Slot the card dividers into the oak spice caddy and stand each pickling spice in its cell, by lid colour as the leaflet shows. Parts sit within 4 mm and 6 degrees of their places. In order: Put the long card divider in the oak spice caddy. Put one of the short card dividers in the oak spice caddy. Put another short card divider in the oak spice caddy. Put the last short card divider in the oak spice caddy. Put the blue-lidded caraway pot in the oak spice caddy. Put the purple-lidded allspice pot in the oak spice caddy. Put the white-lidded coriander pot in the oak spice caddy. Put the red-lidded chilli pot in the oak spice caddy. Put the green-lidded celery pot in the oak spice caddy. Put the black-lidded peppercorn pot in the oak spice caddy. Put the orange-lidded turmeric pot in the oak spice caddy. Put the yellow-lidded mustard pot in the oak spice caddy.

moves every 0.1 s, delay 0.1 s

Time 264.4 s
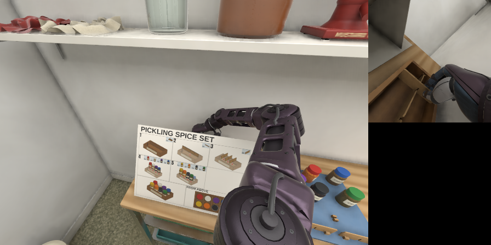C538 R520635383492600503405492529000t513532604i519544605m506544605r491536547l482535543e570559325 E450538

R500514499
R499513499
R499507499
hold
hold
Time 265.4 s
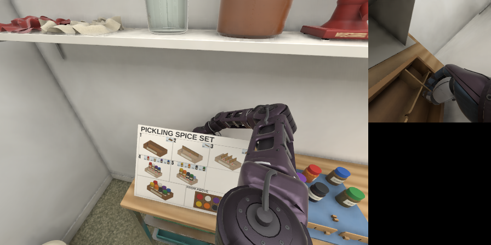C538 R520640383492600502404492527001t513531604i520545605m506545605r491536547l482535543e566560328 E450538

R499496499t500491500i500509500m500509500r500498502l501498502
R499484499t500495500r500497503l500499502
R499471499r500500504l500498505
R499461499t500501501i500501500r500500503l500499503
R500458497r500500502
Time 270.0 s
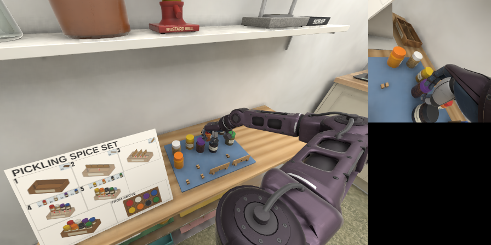C538 R533618366496600502422495562017t512524605i520554605m506554605r492533556l482533550e590553304 E450538

R517499478499517499500e511486477
R516499479498518498500e510492478
R516499479498518498500
R516499479499518499500
R517500479499518499500
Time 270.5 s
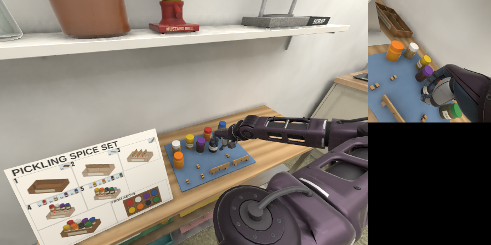C538 R542617356499600501444498583017t512524605i520554605m506554605r492533556l482533550e596547292 E450538

R516502480499517499500
R514507482499515499500
R509515488499510499500
R503520495
R499515499
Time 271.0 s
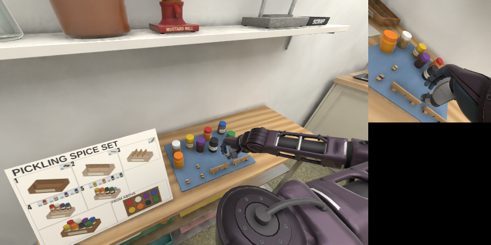C538 R550621348500600500466500594017t512524605i520554605m506554605r492533556l482533550e600551281 E450538

hold
hold
hold
R499510500
R499521500t500506500i500495500m500496500
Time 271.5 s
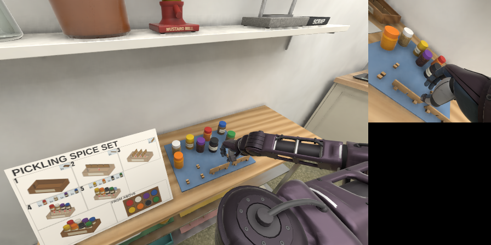C538 R549624347500600500466500594017t512524605i520554605m506554605r492533556l482533550e600553281 E450538

R498528500e498520505
R497528500t500506500i500495500m500496501e498521505
R498524500t500506500i500494500m500495501e498517504
R499519500t500506500i500495500m500495500e498513503
R499511500t500506499i500494499m500494499
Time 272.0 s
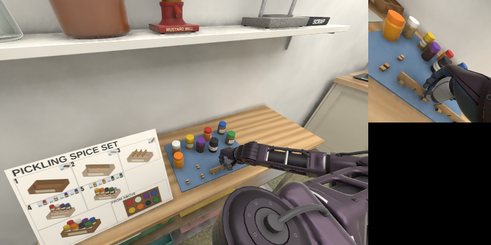C538 R549638347500600500466500594003t513532605i520547606m506548606r492533556l482533550e599562283 E450538

Rt500503499i500498499m500498499
Rt501508497i499496498m499497498r500500499
R499500499t502512495i498495498m499496498r500500497l501500498
Rt502514495i498494498m499495498
R499496500r500500497
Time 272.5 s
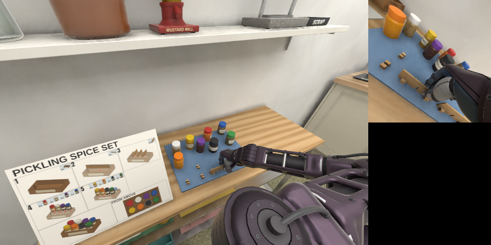C538 R549640347500600500466500594000t512534604i520545605m505546605r492533554l482533549e599564284 E450538

R499488500t502512495i499493497l501500498
R499477499m500494497r500500498
R499467499
R497460501500499500500t502512496r500500498l500500498
R492456504500496500500e499473500
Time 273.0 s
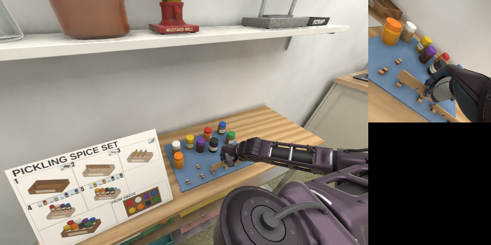C538 R549629347500600500466500594000t512534604i520545605m505546605r492533551l483533546e600558282 E450538

R485462509500491500500
R477475515500486500500r500501498l500501498
R471488519500483500500
R469496520500482500500
R469499520500482500500
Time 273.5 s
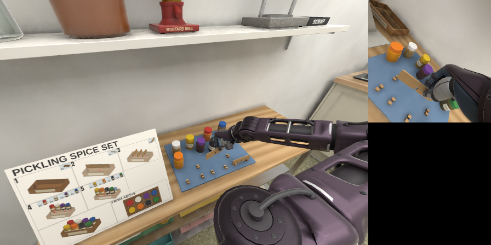C538 R540615354500600500447500585000t512534605i520545605m505546605r492534548l482534543e597546289 E450538

R469500520500482500500r500501499l500501499e484505533
R469500520500481500500e483509532
R469500520500481500500e483510529
R469499520501481500500e481512529
R469500519501481500500i498494498m500495498r499501499
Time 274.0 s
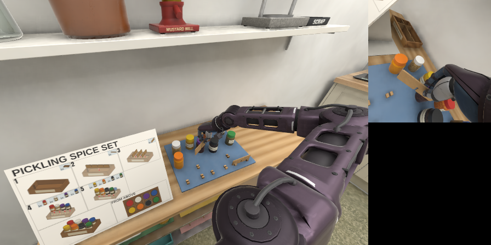C538 R524615364500600499422501563000t512534605i520545605m505546605r492535547l482535542e589548306 E450538

R470499519501481500500
R470500519500481500500
R470499520500482500500
R469500520500482500500
R472499518501483500500
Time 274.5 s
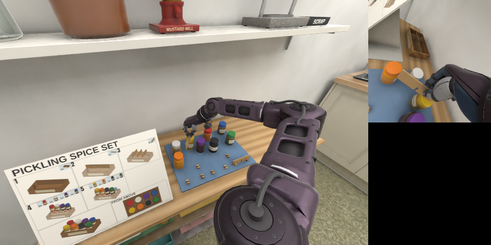C538 R509615375500600499406500534000t512534605i520545605m506546605r491536547l482535542e576555320 E450538

R476499514501486500500
R484499509501490500500
hold
hold
hold
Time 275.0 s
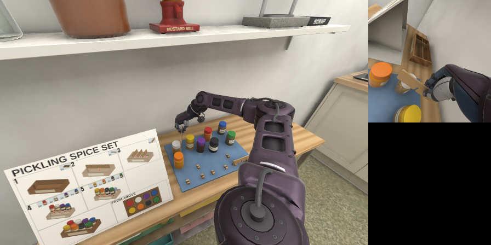C538 R501615380500600500401500516000t512534605i520545605m506546605r491536547l482535542e565558329 E450538

hold
R499500499
R499501499
hold
hold
hold
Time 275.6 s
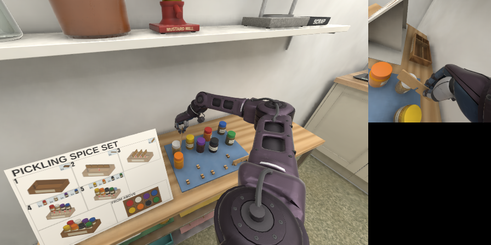C538 R501616380500600500401500517000t512534605i520545605m506546605r491536547l482535542e565558329 E450538

B500499503
B501498514
R500500500 B502495528
B503492543
B503490555
B504489564
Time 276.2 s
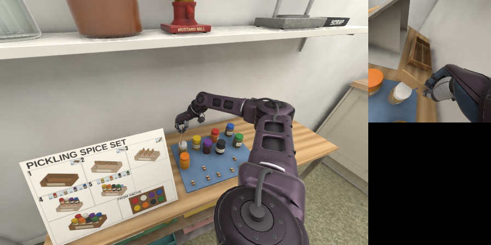C538 R501615381500600500401500517000t512534605i520545605m506546605r491536547l482535542e565558329 E450538

B505488569
B505488571
B505488571
B505488567
B504489560
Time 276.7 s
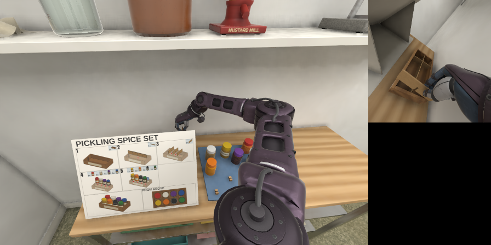C538 R501616380500600500401500517000t512534605i520545605m506546605r491536547l482535542e565558329 E450538

B503492547
B502494535
B501496521
hold
hold
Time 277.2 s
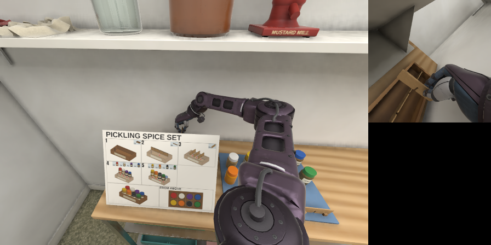C538 R501616380500600500401500517000t512534605i520545605m506546605r491536547l482535542e565558328 E450538

hold
hold
hold
R497502503498501503500
R495506507496503505500
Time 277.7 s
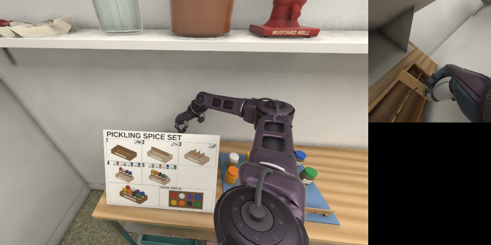C538 R501616381500600500401500517000t512534605i520545605m506546605r491536547l482535542e565558329 E450538

R496515507495503505500
R497524504497502504500
R498526501
R499522499
R500513499
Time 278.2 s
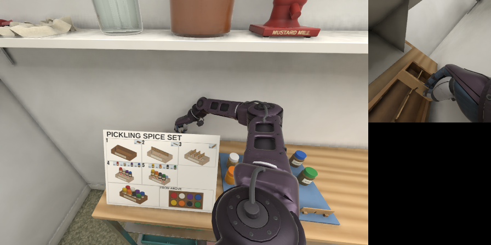C538 R499624383493600495402494520000t512534605i520545605m506546605r491536547l482535542e561561331 E450538

R500505499
hold
hold
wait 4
R499500498
R499502498
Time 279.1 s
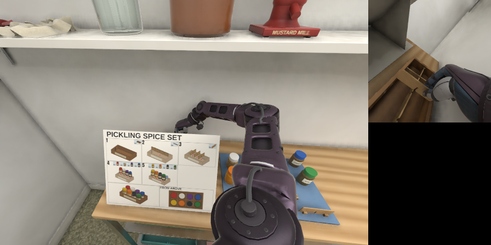C538 R499628383493600495402494520000t512534605i520545605m506546605r491536547l482535542e560563331 E450538

R500505499
R500506500
R500506500501500500500
R499505501502500500500
R499505499504500500500t503512496m499494497
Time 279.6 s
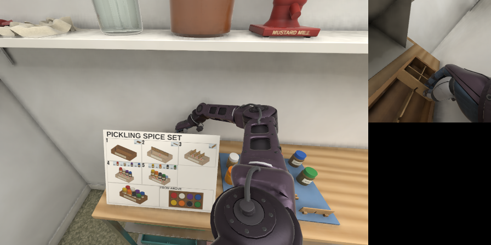C538 R500631383493600496402494520000t512534605i520545605m506546605r491536547l482535542e559563331 E450538

R499505497505500499500
R500505497505500499500
R500505497504500500500
R499504498502500500500
R499501498
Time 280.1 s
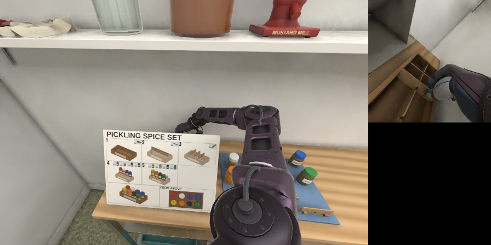C538 R500634383494600503402493520000t513534605i520545606m505546605r491536547l482535542e560564331 E450538

hold
hold
hold
R500503499500499500500
R500508499499497499500
R499513499
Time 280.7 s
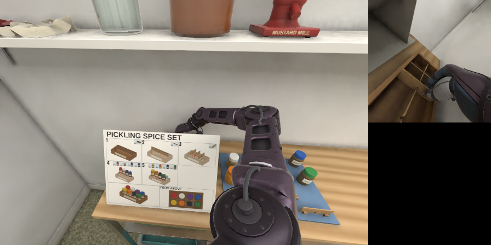C538 R499634383494600503402493519000t513534605i520545606m505546605r491536547l482535542e560564331 E450538

R499515500
R500511499
R500504499t501512495
hold
hold
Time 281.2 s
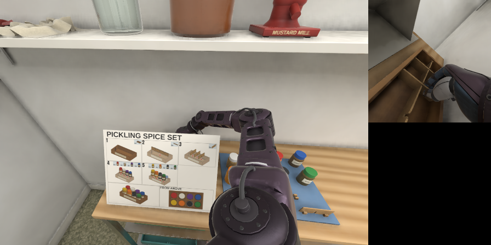C538 R499639383494600502402494517000t513534605i520545606m505546605r491536547l482535542e558567332 E450538

R500499499t501506498i499497499m500497499
Rt500500501i500500501m500500501
Rt500498500i500502500m500502500
Rt500496500i500505500m500504500
Rt500491499i500506498m500509499r500500501l500500501
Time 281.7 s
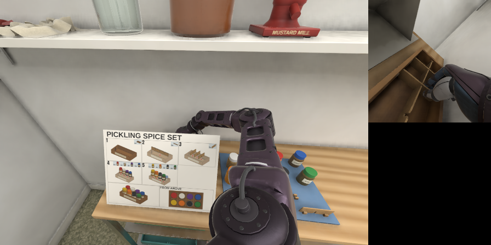C538 R500639383494600502402494517001t512533605i520547607m505547606r491536547l482535542e558567332 E450538

R499497499t500491499i500510498m500506499r500499505l500499502
R499485499t500495500i501507499m500503500r500499504l501498505
R499472499i500504500l500499503
R500462499r500498503
R500459498i500499500l500500501
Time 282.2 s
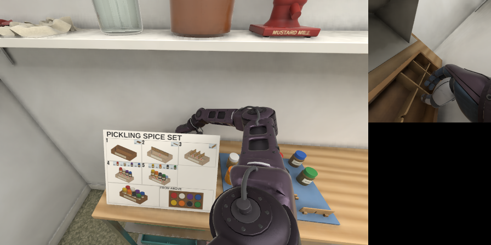C538 R499634383495600502402494517018t512524605i520555606m505554605r491535551l482533546e560564331 E450538

R502464495500501500500r500499503
R504472492500503500500l500500501
R503484493l500500501
Rr500501501l500500501
Rl501500501
